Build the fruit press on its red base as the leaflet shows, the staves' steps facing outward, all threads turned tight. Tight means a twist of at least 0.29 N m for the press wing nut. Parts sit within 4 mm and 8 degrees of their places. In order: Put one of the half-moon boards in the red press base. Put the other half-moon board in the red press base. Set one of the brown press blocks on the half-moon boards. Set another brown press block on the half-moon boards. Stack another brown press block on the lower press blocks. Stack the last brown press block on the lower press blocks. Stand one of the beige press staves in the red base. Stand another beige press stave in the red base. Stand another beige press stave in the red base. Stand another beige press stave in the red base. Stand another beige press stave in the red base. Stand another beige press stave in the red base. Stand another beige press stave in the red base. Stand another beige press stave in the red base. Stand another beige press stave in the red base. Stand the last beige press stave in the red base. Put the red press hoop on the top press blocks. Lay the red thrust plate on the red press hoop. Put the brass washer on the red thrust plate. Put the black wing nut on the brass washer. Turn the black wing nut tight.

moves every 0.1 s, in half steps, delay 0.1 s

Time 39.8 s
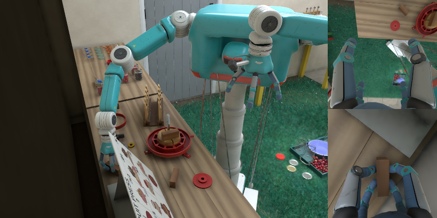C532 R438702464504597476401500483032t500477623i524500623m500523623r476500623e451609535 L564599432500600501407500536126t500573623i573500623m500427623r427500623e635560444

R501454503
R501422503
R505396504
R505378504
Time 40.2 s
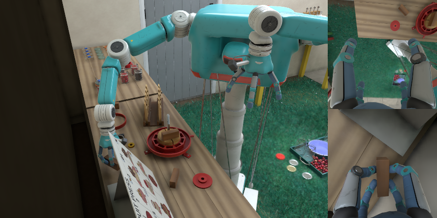C532 R439690464504597476401500483031t500478623i523500623m500523623r477500623e448602537 L564599432500600501407500536126t500573623i573500623m500427623r427500623e635560444

R502370505
R504370511500496500500
R510374520500492500500
R523394544498484499500
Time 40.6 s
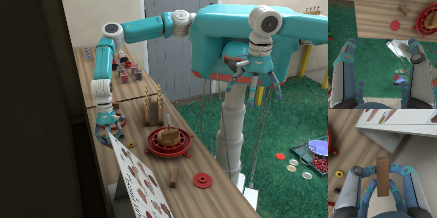C532 R440663466504597476402499482031t500478623i523500623m500523623r477500623e442586544 L565599432500600501407500536126t500573623i573500623m500427623r427500623e635560444

R539424576495472497500i481499492r519499491e483442581
R549456601492464498500e488450594
R555480611492458498500
R561496614489456499500
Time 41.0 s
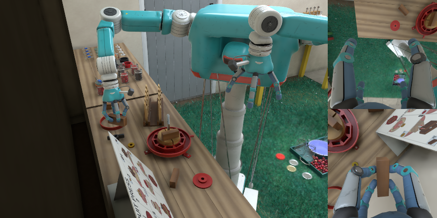C532 R449649482510596473408499461031t500478623i523500623m500523623r477500623e439573561 L565599433500600501407500536126t500573623i573500623m500427623r427500623e635560444

R565500614487456498500
R575498603487454500500
R590498590486452502500
R605500564484452501500
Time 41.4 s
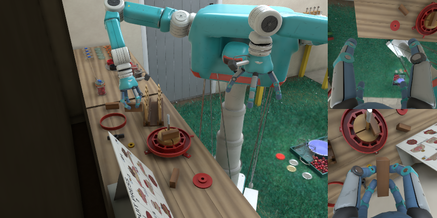C532 R464649505519593469427493433031t500478623i523500623m500523623r477500623e441566582 L565599433500600501407500536126t500573623i573500623m500427623r427500623e635560444

R617502534484454501500
R611522514486460502500
R594554503488470501500
R564584500492480498500i481499492r519499491e481574442
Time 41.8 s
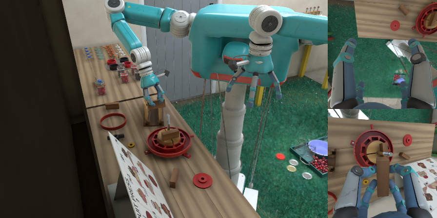C532 R488653511528590466452483414031t500478623i523500623m500523623r477500623e441567584 L565599433500600501407500536126t500573623i573500623m500427623r427500623e635560444

R534606499494490499500i481499492r519499491e488584447
R513602500i482499492r518499491
R504580502i482499492r517499492
R499548502i482499492r517499492
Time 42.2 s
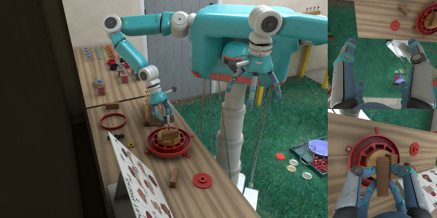C532 R495675511531589465457480412031t500478623i523500623m500523623r478500622e438584573 L564599432500600501407500536126t500573623i573500623m500427623r427500623e635560444

R499518502i482498492r517499492
Ri482498492r517498492
Ri482498492r517498492
Ri482498492r517498492
R501500498504500502500i482498492r517498492
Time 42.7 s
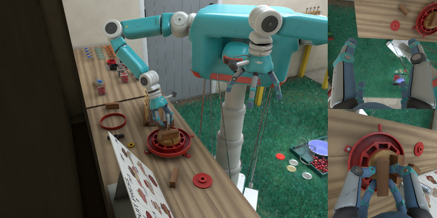C532 R495679511530589465457480412031t500478623i523500623m500523623r478500622e438589572 L565599432500600501407500536126t500573623i573500623m500427623r427500623e635560444

R504504495508498506500i482498492r517498492
R506508492513498511500i482498492r517498492
R506510492514500511500i482498492r517498492
R506512492513500511500i482498492r517498492
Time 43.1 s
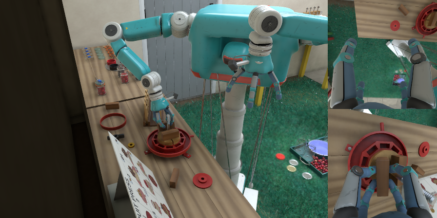C532 R495681510526592472459484410031t500478623i523500623m500523623r478500622e438591568 L565599432500600501407500536126t500573623i573500623m500427623r427500623e635560444

R504514495508500506500i482498492r517498492
R503510499i482498492r517498492
Ri482498492r517498492
R501500503i482498492r517498492
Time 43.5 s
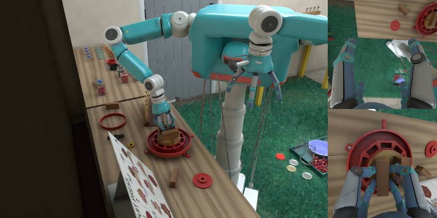C532 R496684509523595476459487410031t500478623i523500623m500523623r478500622e439594563 L565599432500600501407500536126t500573623i573500623m500427623r427500623e635560444

Ri482498492r517498492
R502500501502500501500i482498492r517498492
Ri482498492r517498492
R501500503i482498492r517498492
Rt500507497i491499496m500491496r509499496
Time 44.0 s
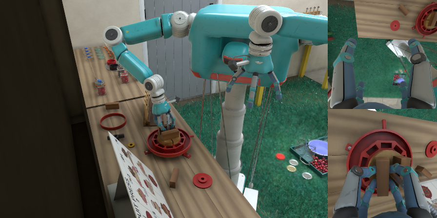C532 R496684508522595477459488409031t500478623i523500623m500523623r478500622e439594562 L565599432500600501407500536126t500573623i573500623m500427623r427500623e635560444

Rt500499500i499500500m500499500r501500500
Rt500498500i501500500m500501500r498500500
Rt500497500i502500500m500503500r497500500
Rt500497500i503500500m500504500r496500500
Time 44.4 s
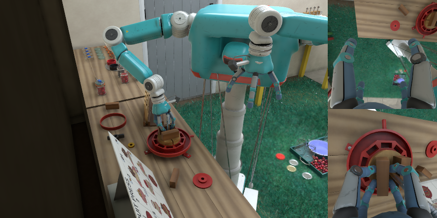C532 R496684508522595477459488409035t500476623i525500623m500524623r476500623e439594562 L565599432500600501407500536126t500573623i573500623m500427623r427500623e635560444

Rt500493500i507500500m500507500r493500500
Rt500492500i508500500m500507500r492500500
Rt500495500i506500500m500505500r495500500
Ri502500500m500502500
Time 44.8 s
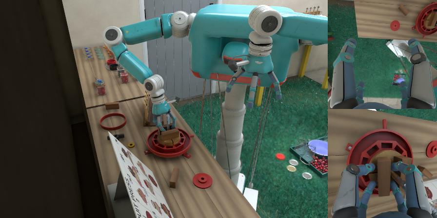C532 R496684509522595477459488409046t500470623i530500623m500530623r471500623e439595562 L565599432500600501407500536126t500573623i573500623m500427623r427500623e635560444

hold
R500490500
R499480502
R501462503
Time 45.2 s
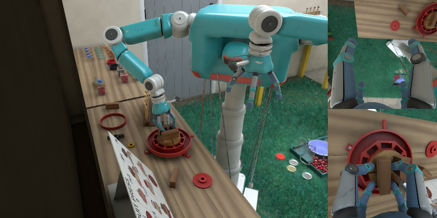C532 R496683509522595477459488409050t500468623i532500623m500532623r468500623e439594562 L565599432500600501407500536126t500573623i573500623m500427623r427500623e635560444

R501442503
R500416500
R499392502
R501384489502504501500
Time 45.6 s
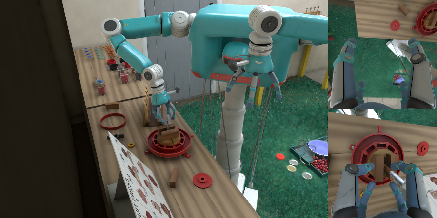C532 R496671509522595477459488410050t500468623i532500623m500532623r468500623e438586565 L565599432500600501407500536126t500573623i573500623m500427623r427500623e635560444

R505394467506510501500
R510420434512518503500e506472436
R513452400517528506500e516498388
R517476377519536507500e530518364
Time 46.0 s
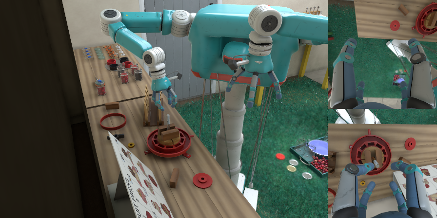C532 R497649498518596481450492414050t500468623i532500623m500532623r468500623e439575561 L565599433500600501407500536126t500573623i573500623m500427623r427500623e635560444

R520490372521538508500e541520364
R519496374518538509500e556516369
R518500375517538510500
R518514380514538511500
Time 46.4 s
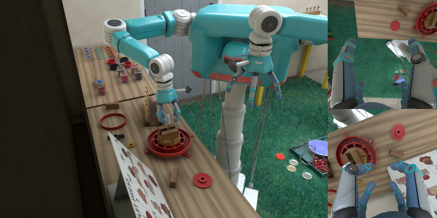C532 R500647471509599492428501431050t500468623i532500623m500532623r468500623e447578532 L565599432500600501407500536126t500573623i573500623m500427623r427500623e635559444

R515536390513534511500
R511568417509526509500
R505600453504516506500
R501620480500508504500
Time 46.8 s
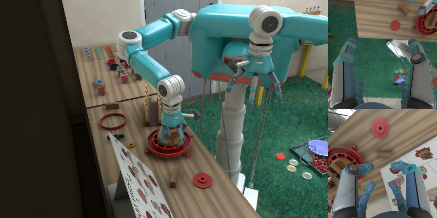C532 R503655451502600500415502447050t500468623i532500623m500532623r468500623e464585510 L565599432500600501407500536126t500573623i573500623m500427623r427500623e635560444

R500626496
R500610500
R499582502
R499548502
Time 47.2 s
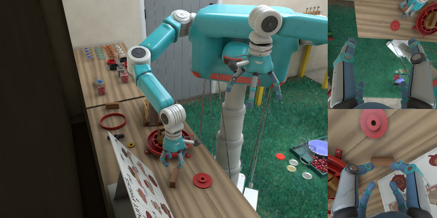C532 R503683448500600501413500450050t500468623i532500623m500532623r468500623e472600507 L565599432500600501407500536126t500573623i573500623m500427623r427500623e635560444

R501518503
hold
hold
R499516502498498499500
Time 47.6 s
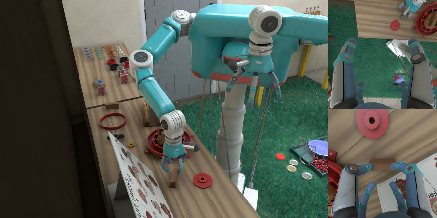C532 R503688448500600500413500450050t500468623i532500623m500532623r468500623e474604507 L565599432500600501407500536126t500573623i573500623m500427623r427500623e635560444

R502536501
R504546502500498500500
R502546501
R501538503
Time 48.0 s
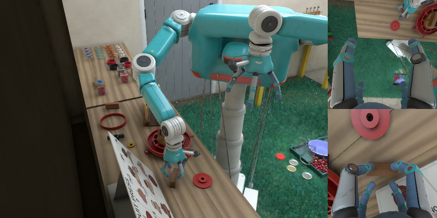C532 R503696448500600500414500449050t500468623i532500623m500532623r468500623e477608507 L565599432500600501407500536126t500573623i573500623m500427623r427500623e635560444

R501526503
R499512502
hold
hold
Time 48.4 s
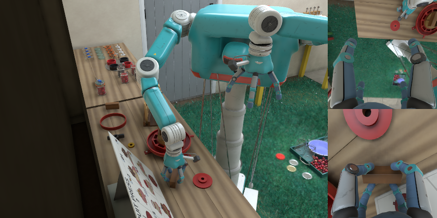C532 R503701448500600500414500449050t500468623i532500623m500532623r468500623e480612507 L565599432500600501407500536126t500573623i573500623m500427623r427500623e635560444

hold
Rt500508500i492500500m500492500r507500500
Rt500511500i488500500m500488500r511500500
Rt500512500i488500500m500488500
Rt500510500i489500500m500489500r511500500
Rt500502499i496500498m500496498r503500499
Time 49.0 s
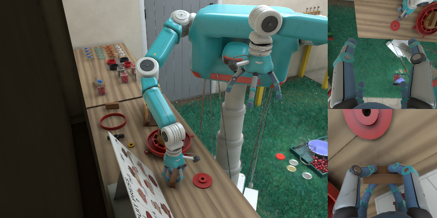C532 R503701448500600500414500449035t500476623i524500624m500525624r475500623e480612507 L565599432500600501407500536126t500573623i573500623m500427623r427500623e635560444

Rt500507496i489500494m500488494r511500495
Rt500512493i482500490m500481490r518500491
R502498501t500513493i481500490m500480490r519500490
R502484501r518500491
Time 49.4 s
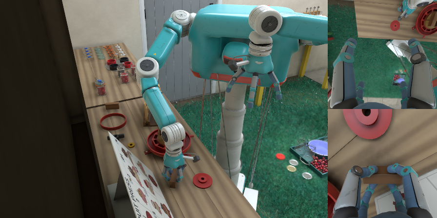C532 R503701448500600500414500449032t500478623i523500623m500523623r476500623e480612507 L565599432500600501407500536126t500573623i573500623m500427623r427500623e635560444

R501458503i482500492
R499426502
R501400503
R501384503
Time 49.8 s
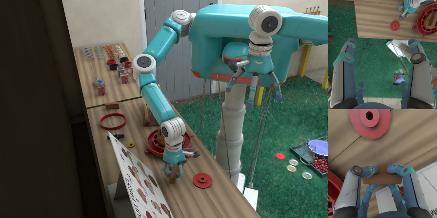C532 R503693448500600500414500449031t500478622i522500622m500523623r477500622e476607507 L565599432500600501407500536126t500573623i573500623m500427623r427500623e635560444

R501380503
R500380504
R499378506500498500500
R496384518500494500500
